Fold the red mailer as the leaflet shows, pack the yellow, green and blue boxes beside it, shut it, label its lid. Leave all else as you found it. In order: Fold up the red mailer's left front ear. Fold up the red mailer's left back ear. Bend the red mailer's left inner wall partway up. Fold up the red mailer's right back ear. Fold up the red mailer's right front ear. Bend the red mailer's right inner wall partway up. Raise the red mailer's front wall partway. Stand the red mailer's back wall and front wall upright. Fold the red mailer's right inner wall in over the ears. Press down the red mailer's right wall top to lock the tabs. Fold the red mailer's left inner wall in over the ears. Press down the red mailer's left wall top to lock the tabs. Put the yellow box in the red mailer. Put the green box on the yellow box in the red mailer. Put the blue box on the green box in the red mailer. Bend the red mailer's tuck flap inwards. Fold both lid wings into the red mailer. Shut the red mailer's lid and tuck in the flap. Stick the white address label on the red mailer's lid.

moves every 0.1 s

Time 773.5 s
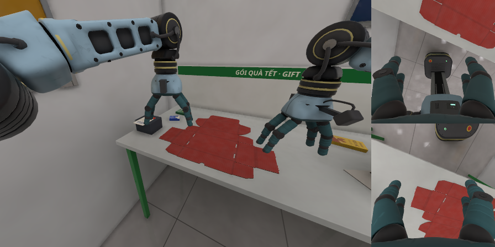C526 R568547317500600500400500506112t519434631i519566631m481566631r481434631e604512252 L487539338500600500600500494112t519566631i519434631m481434631r481566631e443505279 E504527

R499499499 L499500499
E490510
E467535
E440564
E422583
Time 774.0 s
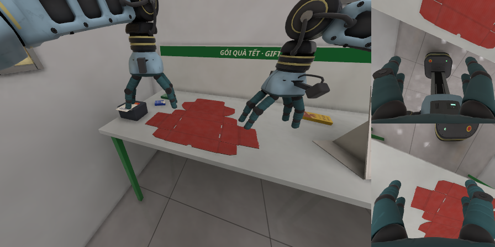C533 R558544324500600500400500495112t519434631i519566631m481566631r481434631e601510265 L475536337500600500600500505112t519566631i519434631m481434631r481566631e438503273 E498533

E424580
E447556
hold
hold
hold
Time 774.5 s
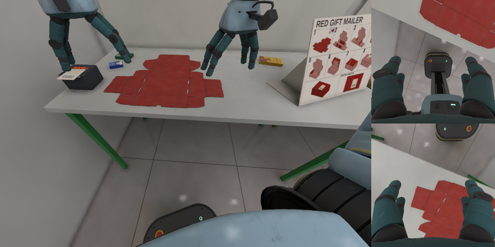C549 R530538340500600500405500469112t519434631i519566631m481566631r481434631e587504294 L446530330500600500595500531112t519566631i519434631m481434631r481566631e428497259 E482550

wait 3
E499500
E484497
E458492
E432487
E424485
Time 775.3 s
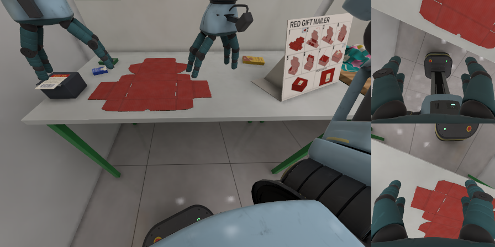C548 R519539342500600500408500460112t519434631i519566631m481566631r481434631e581504302 L437531324500600500592500540112t519566631i519434631m481434631r481566631e426497251 E477549

E439488
hold
hold
hold
hold
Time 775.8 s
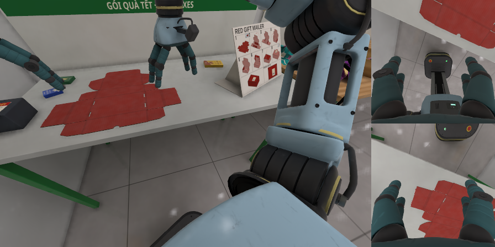C546 R491540342500600500421500438112t519434631i519566631m481566631r481434631e561505319 L416532304500600500579500562112t519566631i519434631m481434631r481566631e423498231 E462546

hold
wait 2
E511501
E536505
E569511
E598516
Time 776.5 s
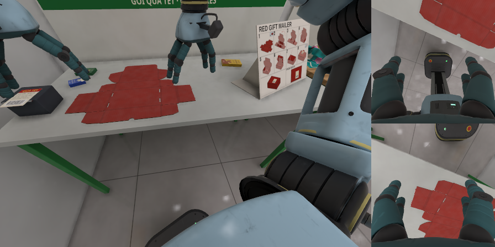C547 R510539343500600500412500453112t519434631i519566631m481566631r481434631e575505307 L430531318500600500588500548112t519566631i519434631m481434631r481566631e424498245 E472548

E613518
E610517
E586513
E552508
hold
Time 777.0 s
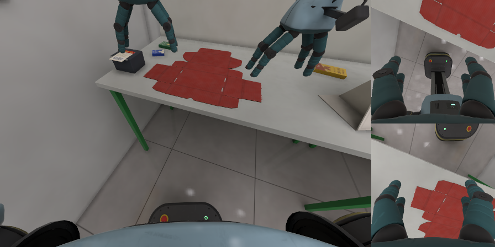C551 R560538327500600500400500498112t519434631i519566631m481566631r481434631e602503266 L477530342500600500600500502112t519566631i519434631m481434631r481566631e439496279 E499552

hold
hold
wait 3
L499499499
R499497499e500497501 L499496499e501498501
R499492499e500493501 L499492499e501493501
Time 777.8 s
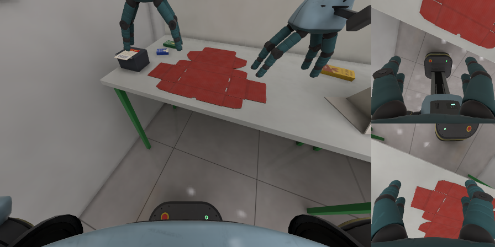C551 R562538326500600500400500500112t519434631i519566631m481566631r481434631e602504264 L479530342500600500600500500112t519566631i519434631m481434631r481566631e440497280 E500552

R499486499e500487501 L499486498e500487501
R499481499e499481501 L499481498e500482501
R500475499e499476501 L499476498e501478501
R499470499e498473501 L499471499e503476502
R499467499e498472501 L499467499e504475502
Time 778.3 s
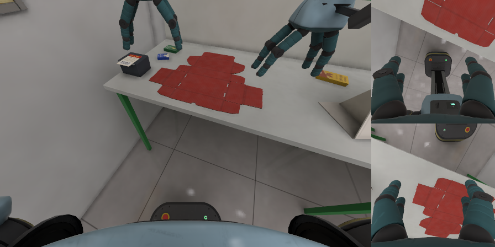C551 R562537326500600500400500500112t519434631i519566631m481566631r481434631e602503264 L479529342500600500600500500112t519566631i519434631m481434631r481566631e440496280 E500552

R499468499e498472501 L500468499e504475502
R499470499e499473501 L499470499e502474502
R499472499e499473501 L499472499e501474501
R499472499e499473501 L499472499e501474501
R499474499e500473501 L499474499e500474501
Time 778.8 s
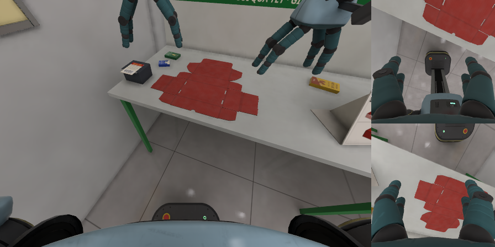C551 R562536326500600500400500500112t519434631i519566631m481566631r481434631e602504264 L479528342500600500600500500112t519566631i519434631m481434631r481566631e441498280 E500552

R499473498e500473501 L499473498e500474501
R499474498e500473501 L499474498e500474501
R499472499e499473501 L499472499e501474501
R499473499e499473501 L499473499e501474501
R499472499e499473501 L499472499e501474501
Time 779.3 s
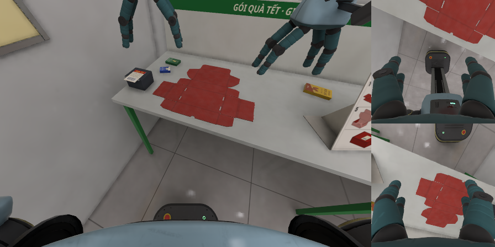C551 R562536326500600500400500500112t519434631i519566631m481566631r481434631e602504264 L479528342500600500600500500112t519566631i519434631m481434631r481566631e441498280 E500552

R500473499e500473501 L499474499e500474501
R500472499e500473501 L499473499e500474501
R499472499e499473501 L499472498e501474501
R499473499e499473501 L499473498e501474501
R499473498e499473501 L499473498e501474501
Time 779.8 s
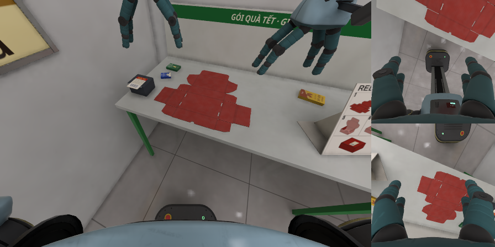C551 R562536326500600500400500500112t519434631i519566631m481566631r481434631e602504264 L479528342500600500600500500112t519566631i519434631m481434631r481566631e441498280 E500552

R499472498e499473501 L499473499e501474502
R499472498e500473501 L499473499e501474502
R499472499e499473501 L499473499e501474501
R499472499e499473502 L499472498e501474501
R499473499e499473501 L499473498e501474501
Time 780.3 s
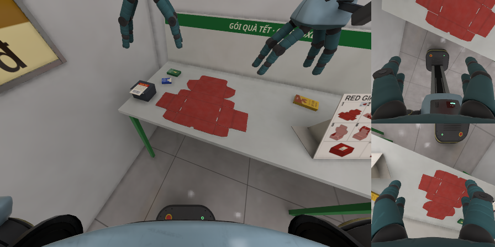C551 R562536326500600500400500500112t519434631i519566631m481566631r481434631e602503264 L479528342500600500600500500112t519566631i519434631m481434631r481566631e441496280 E500552

R499473499e499473501 L499473498e500474501
R499475499e500474501 L499475499e500474501
R499478499e501475501 L499478499e498474501
R499483498e501479501 L499483499e498478501
R499488498e501486501 L499488499e499486501
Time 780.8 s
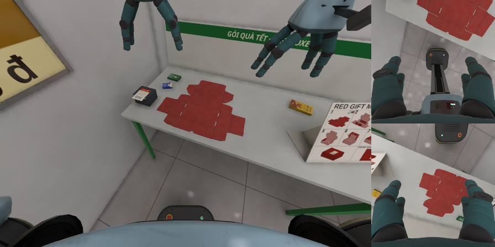C551 R562538326500600500400500500112t519434631i519566631m481566631r481434631e602504264 L479530342500600500600500500112t519566631i519434631m481434631r481566631e440497280 E500552

hold
hold
R499498499
L499499498
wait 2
B501500499
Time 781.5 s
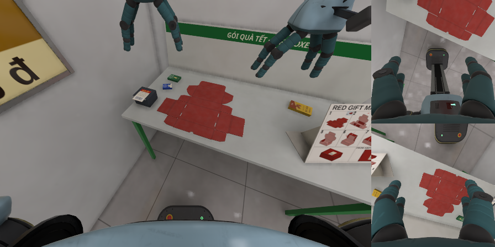C551 R562538326500600500400500500112t519434631i519566631m481566631r481434631e602503264 L479530342500600500600500500112t519566631i519434631m481434631r481566631e440496280 E500552

B506501495
B514502489
B523503481
B532504475
B539505469
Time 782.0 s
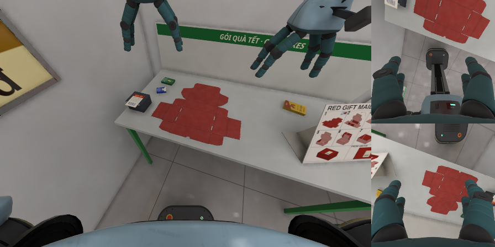C551 R562538327500600500400500500112t519434631i519566631m481566631r481434631e602504265 L479530343500600500600500500112t519566631i519434631m481434631r481566631e440497278 E500552

B545506464
B549506460
B553506458
B554506457
B554506457
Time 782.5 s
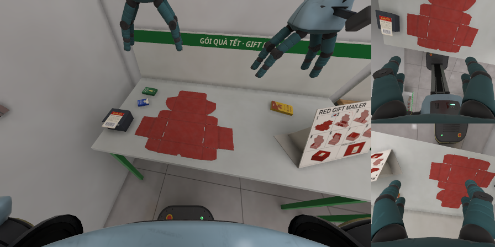C551 R562538326500600500400500500112t519434631i519566631m481566631r481434631e602503263 L479530342500600500600500500112t519566631i519434631m481434631r481566631e440496276 E500552

B552506458
B549506461
B544506464
B538505469
B530504475
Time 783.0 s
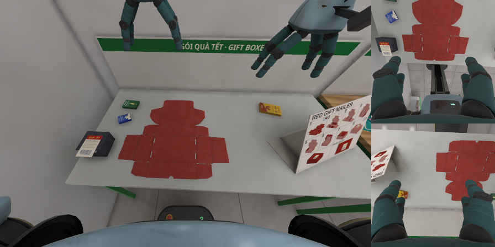C552 R562538325500600500400500500112t519434631i519566631m481566631r481434631e602503262 L479530342500600499600500500112t519566631i519434631m481434631r481566631e439496276 E500552

B522503482
B514502489
hold
hold
hold
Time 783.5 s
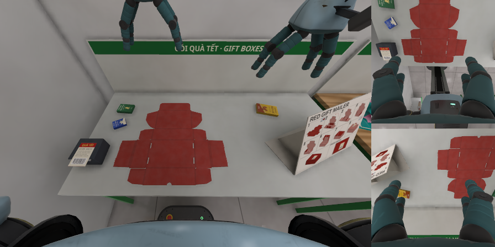C552 R562538325500600500400500500112t519434631i519566631m481566631r481434631e603503263 L479529342500600500600500500112t519566631i519434631m481434631r481566631e439496279 E500552

hold
hold
hold
L500501500500500499500
L504503499500500497500
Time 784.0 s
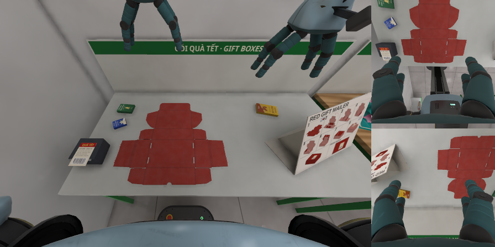C551 R562538326500600500400500500112t519434631i519566631m481566631r481434631e602503264 L479530342500600499600500500112t519566631i519434631m481434631r481566631e440496280 E500552

L512509500500501492500
L523516502499501485500
L536522503497500478500
L547525503496499471500
L558522500494496464500
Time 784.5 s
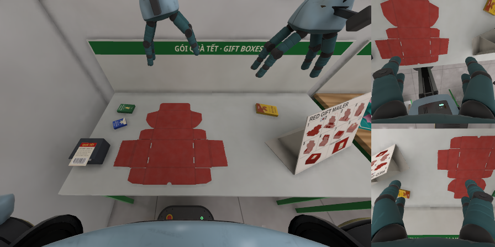C551 R562538326500600500400500500112t519434631i519566631m481566631r481434631e602503264 L493538344526596496597474501112t519566631i519434631m481434631r481566631e436500283 E500552

L565514496491493457500
L568501493487488450500e467533521
L565485493482482445500e462539521
L556468497476477442500e459544519
L540451504471471440500e457548515
